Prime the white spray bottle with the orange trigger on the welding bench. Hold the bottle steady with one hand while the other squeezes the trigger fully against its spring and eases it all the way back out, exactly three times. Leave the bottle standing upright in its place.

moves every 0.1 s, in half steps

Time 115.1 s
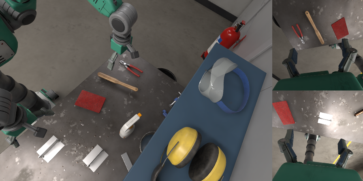C563 R435647275500600500440500420116e355562264 L505644354500600500440500420116e434555388

R496498500 L496496500
B500505506
B501516521
R500496504 B502530538
B502539549
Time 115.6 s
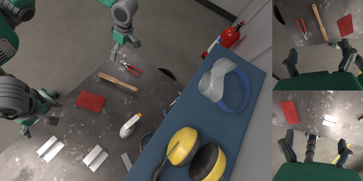C563 R443647286501600501446501416116e364562270 L507642370501600501446501416116e435555398

B502540550
B502532540
B501517522
hold
hold
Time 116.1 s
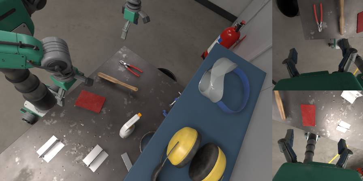C563 R459647312499600498455498411116e381562284 L514645402499600498455498411116e437554419

hold
hold
hold
hold
hold
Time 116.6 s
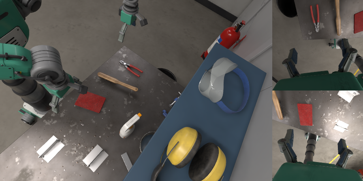C563 R457647307500600500454500411116e381562283 L512644397500600500454500411116e437555418

L502500508
hold
R494498494 L494494494 B500500500
R496500488502498497500 L491494485499500497500
R503502483501492494500 L490496475496502495500
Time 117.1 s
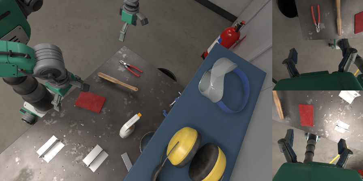C563 R458647308501600500456501410116e381562283 L512644397501600499454499411116e437554419

R512506472501486487500 L485498456492504490500
R521512461503478480500 L481498435489506484500
R525516452503474476500 L479496419486508480500
R528518447504472474500 L477498411486510480500
R531518446505470473500 L479500412485510479500
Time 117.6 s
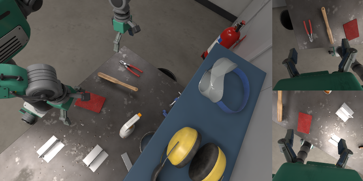C563 R465651296520598505477510403116e379564272 L508645378515598488448498415116e431551415

R531520449504470474500 L481500413484508481500
R532520452502472473500 L481502413484508481500
R532520452503472472500 L482504411484508481500
R532520452505472473500 L483504412483508478500
R532520452504472474500 L484504411483510478500
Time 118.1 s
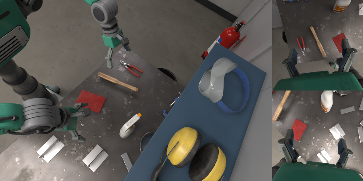C563 R474658283539590517507515401116e378572255 L504646354532591472441496419116e427550409

R533522454502472473500 L486506412484510481500
R536522456503470472500e502576421 L488508413484508481500
R537524459505470473500e503590419 L491510412485508479500
R537526459504472474500e505598428 L493512411485510479500
R539528463504472474500e507604439 L498514412482510480500
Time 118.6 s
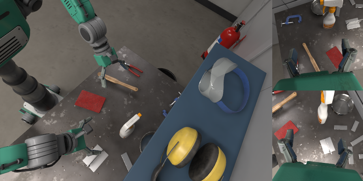C563 R485665272553578532537513408116e378591235 L502650330544579457433497425116e427553399

R540530469505472473500 L503518415482508480500
R543530475505472473500 L508522418483508478500
R544534482503472472500 L513526421485508479500
R541532495504474474500 L519526432485508482500
R536530506502476478500 L523528444485508482500
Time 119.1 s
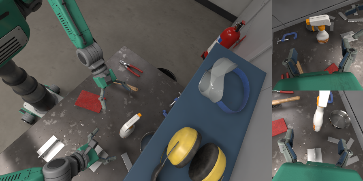C563 R496674266559564550561505421116e381620227 L505657309553563444428499431116e433562386

R527520514502482482500 L522522464488506485500
R516512517503490488500 L516514482494504491500
R506502513501494494500 L509504494496502495500
R499498509499498497500
R498496503
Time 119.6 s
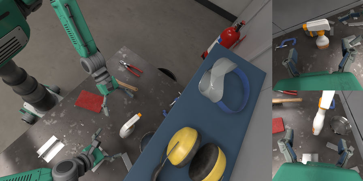C563 R500678268560559555567500426116e384629228 L508660304555557440426500433116e439568383

hold
hold
hold
R498496503
R497492505 L500494504
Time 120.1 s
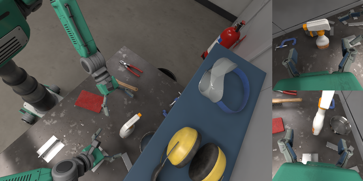C563 R500677268560559555567500426116e384629228 L508660304555557440426500433116e439568383

R496492507 L499494506
hold
hold
hold
R512508512 L504502498500500500492
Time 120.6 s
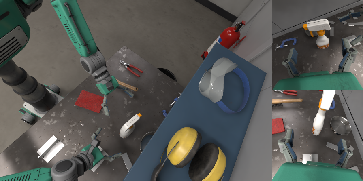C563 R499677269560559554567500426116e384629228 L508660304555557440426500433116e439568383

R523522524 L507508493500500500484
R538538537 L513514487
R548546544 L518516483499500502477
R551550550 L518518483
R549546551500500500500 L517516484498500499492
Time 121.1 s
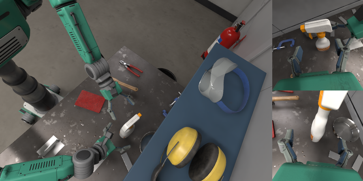C563 R511689279559559555568501427116e395637239 L512665300555558440426500433088e442573380

R541538544 L513514487
R531530533498500499465 L510510487500500500492
R520518524 L507506493500500500500
R511510516 L502502497
R502502508
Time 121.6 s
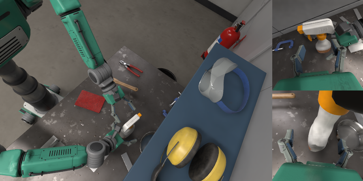C563 R519696285559559555568500427111e403644252 L515668297555557439426500433077e444577377

hold
hold
R497494501500500500460
R496496502500500500460
R496496502500500500460 L499496502
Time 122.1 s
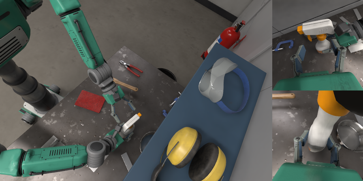C563 R519696285559559555568500427050e403644253 L515667297555557439426500433077e444577377

R494496501500500500460
R494496501500500500490
R494496501500500500490
R494496501500500500490
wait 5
L497496501
L496496500
hold
hold
L497496501
hold
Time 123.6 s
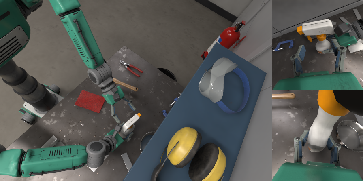C563 R519696285559559555568500427050e403644253 L515667297555557439426500433077e444577376

L498498499
L504504493
L511512486
L522520476
L528526470500502500500
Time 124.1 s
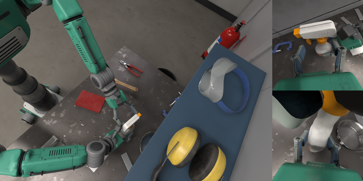C563 R518696285559559555568500427050e403644253 L518671292555557439426500433077e446581374

L526526469
L523522474500500500495
L515516483
L508508491
hold
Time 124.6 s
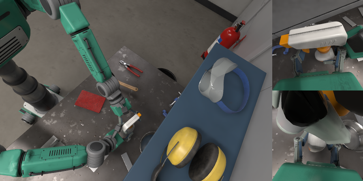C563 R518696285559559555568500427050e403644252 L523676287555558439426500433072e450591370

hold
hold
L499496502501500498492
hold
hold
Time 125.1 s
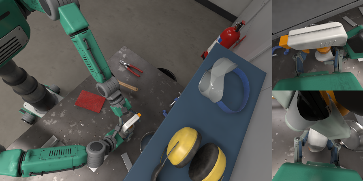C563 R518696285559559555568500427050e403644252 L524676287555558439426501433064e449591369

hold
L497498501497500501489
hold
L500498504500500500500
hold
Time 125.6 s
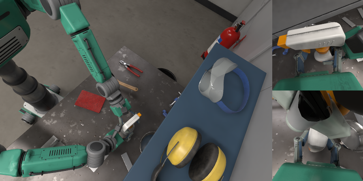C563 R518696285559559555568500427050e403644253 L523676286554557439425499433056e450591370

L500498504501500498490
L499498502501500498490
L501498503501500498490
L499498502501500498490
L500498504503500499490
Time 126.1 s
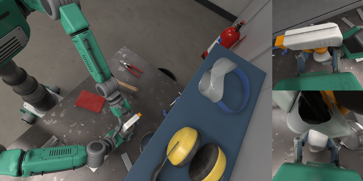C563 R519696285559559555568500427050e403644253 L522676286554557438425499434046e450591370

L500498504504500498490
L501496506502498497490
R496498502
hold
hold
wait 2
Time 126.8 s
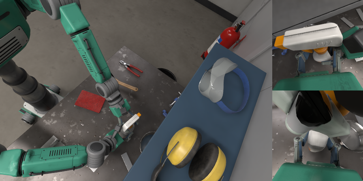C563 R518696285559559556569500427050e403645253 L522676286554557438425498434045e450591370

L501496506502498497506
hold
L501496503504500498510
hold
L497498501500500500495
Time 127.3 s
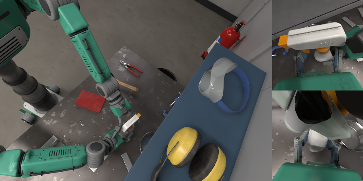C563 R518696285559559555568500427050e403644252 L523676286555557439425500433059e449591369

L498498503
L500498504
L500498504500500500510
L500498504500500500506
L501498506501500498500
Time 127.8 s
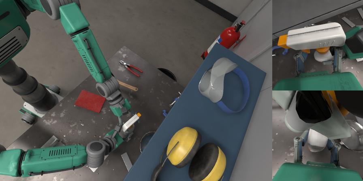C563 R518696285559559555568500427050e403644253 L523676286554557438425499433057e450591370

L501498506501500498512
hold
L499496502
L499496502501500498495
hold
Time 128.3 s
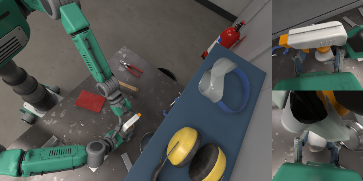C563 R518696285559559555568500427050e403644253 L523676287555557439425500433069e450591370

L499496502500500500500
hold
hold
L497498501500500500489
hold
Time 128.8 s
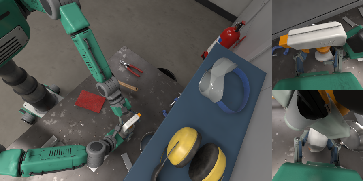C563 R519696285559559555568500427050e403644253 L523676286554557439425500433057e450591370

hold
hold
L501498503501500498490
L501498503501500498490
L501498503501498498490
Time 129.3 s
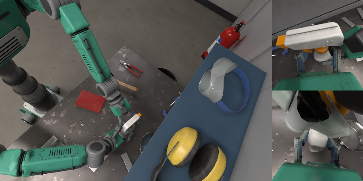C563 R519696285559559555568500427050e403645253 L523676286554557438425499434051e450591370

L499498502501498498490
L501498503503500499490
L501496503503500499490
L502496504501498498490
hold
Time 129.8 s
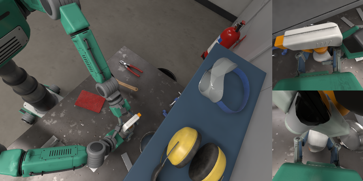C563 R518696285559559556569500427050e403645253 L522676286553557438425499434045e450591370

L501496506
hold
hold
hold
hold
L502496504502498497505
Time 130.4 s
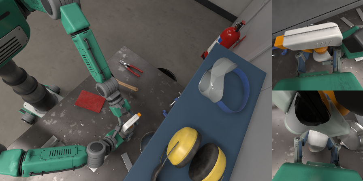C563 R519696285559559556569500427050e403645253 L522676286554557438425499434046e450591370

hold
L501496503501498498510
hold
L499498502501500498495
hold
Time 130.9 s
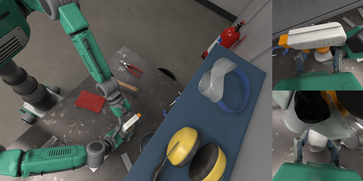C563 R518696285559559555568500427050e403644252 L523676286555557439425500433059e449591370

L498498503
L500498504502500501510
L503498507503500499508
L503498507501500498500
L501498506501500498512
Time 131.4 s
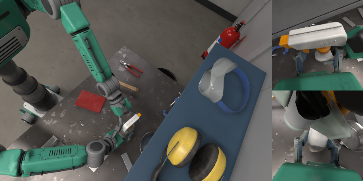C563 R519696285559559555568500427050e403644253 L523676287554557439425499433066e450591370

L499498502
hold
hold
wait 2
L497496501500500500494
hold
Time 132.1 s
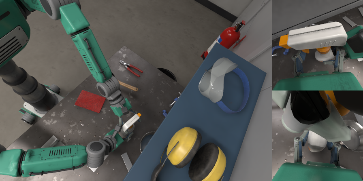C563 R519696285559559555568500427050e403644253 L523676287555557439425500433069e450591370

hold
L499498502
hold
hold
L497496501500500500489
hold
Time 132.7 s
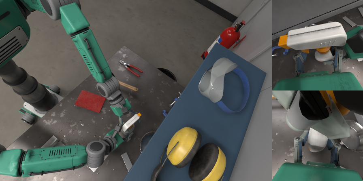C563 R519696285559559555568500427050e403644253 L523676286554558439425500434057e450591370

hold
hold
L501496506501500498490
L500496504501500498490
L500496504501498498490
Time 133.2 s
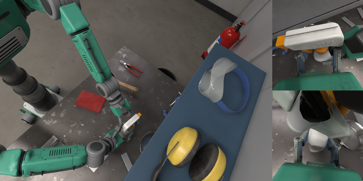C563 R519696285559559555568500427050e403644253 L523676286554557438425499434050e450591370

L499496502501498498490
L499496502501500498490
L499496502
hold
L500496504502498497490
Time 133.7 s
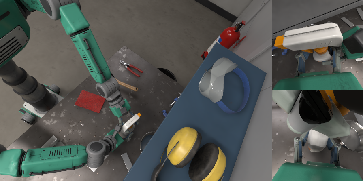C563 R519696285559559555568500427050e403644253 L522676286554557438425499434046e450591370

L500496504502498497490
L501496503501500498490
hold
hold
L501496506
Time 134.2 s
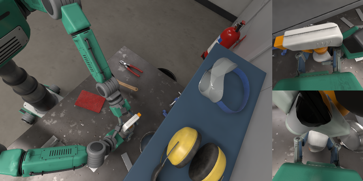C563 R518696285559559556569500427050e403645253 L522676285553557437425498434045e451591371

hold
L501496506504496498506
hold
L501496506502498497510
hold
hold
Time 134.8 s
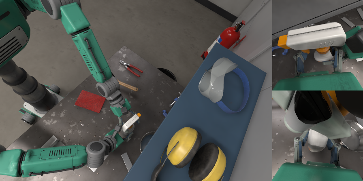C563 R518696285559559555568500427050e403644252 L523676286554557438425499434058e450591370

L497498501503498499495
L499498502
hold
L501498506501500498508
L503498507
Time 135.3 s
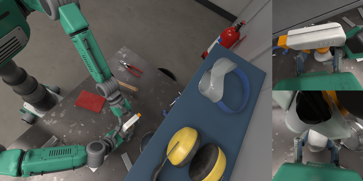C563 R518696285559559555568500427050e403644253 L523676286554557439425500433057e450591370

L501498506501500498517
hold
hold
L499496502
hold
hold
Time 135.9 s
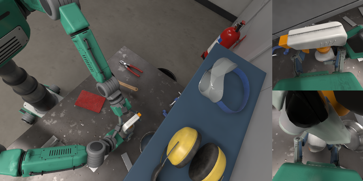C563 R519696285559559555568500427050e403644253 L524676287555557439425500433074e450591370

hold
R496496502500500500540 L494492506500500500503
R496496502500500500540 L489488510
R496496502500500500540 L482480517
R496496502500500500540 L475474525
R496496502500500500540 L470466533
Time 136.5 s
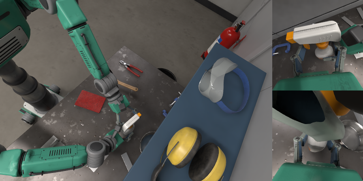C563 R519696285559559555568500427059e403644253 L520673290555557439425500433077e448586372

R496496502500500500540 L466462540
R496494502500500500533 L462456542
L459456543500500500514
R491490499 L460458541
R484486492 L463460541500500500530
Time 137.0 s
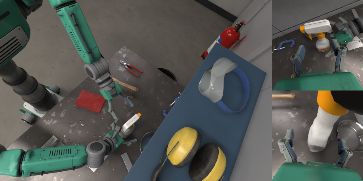C563 R518696285559559555568501427116e403644252 L511663301555557439426500433077e441571380

R471472478 L465464537
R458456465 L468466532500500500534
R445444452e453464431 L473470528
R439438446e444464430 L476474523
R436434444500500500500e445462433 L482482517
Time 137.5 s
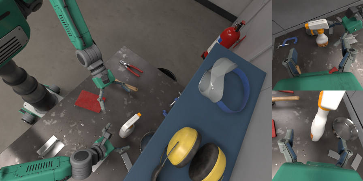C563 R507685275560559555568500426116e392635235 L503655309555557439426500433116e435562387

R439436446e445464445 L487486513
R447444453e453474457 L492490509
R455456463 L496494507
R468468476 L499496506
R481478486 L500496504
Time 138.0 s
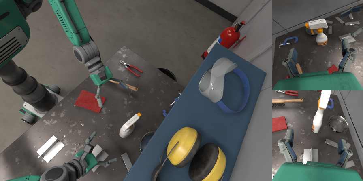C563 R494672263560559555567500426116e378626223 L501654311555557439426500433116e433561389

R490488496
hold
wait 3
L500498504
hold
L500498504
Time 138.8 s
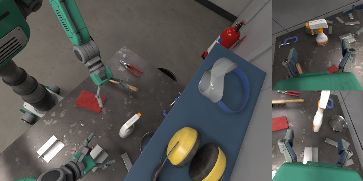C563 R493671262559559555568500426116e377626223 L502653311555557439426500433116e433561389

hold
hold
hold
hold
hold
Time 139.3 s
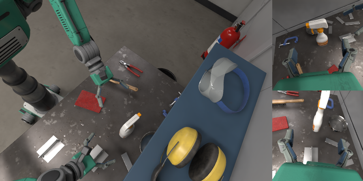C563 R493671262559559555568500426116e377626223 L502654311555557439426500433116e433561389

hold
hold
hold
hold
hold
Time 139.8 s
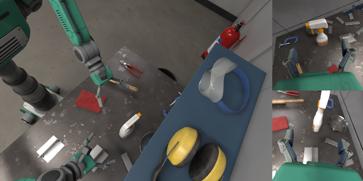C563 R493671262559559555568500426116e377626223 L502654311555557439426500433116e433561389

done
